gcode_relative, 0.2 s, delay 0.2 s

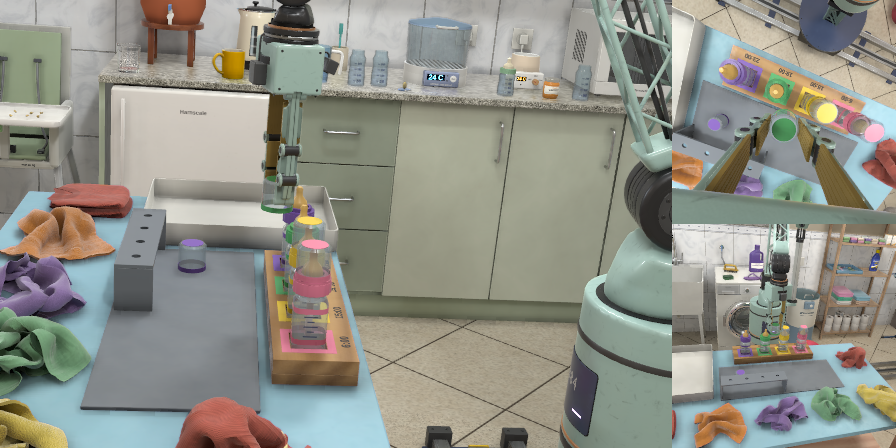R 673 -97 240, 2 1 -100, -27 96 0, 53. Base. Camera 732 1453 683, -10 -95 -31, -99 8 8

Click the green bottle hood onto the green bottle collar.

G91 G1 X-13.6 Y-11.7 Z-4.0 A0.0 B0.0 C0.0 S50.2
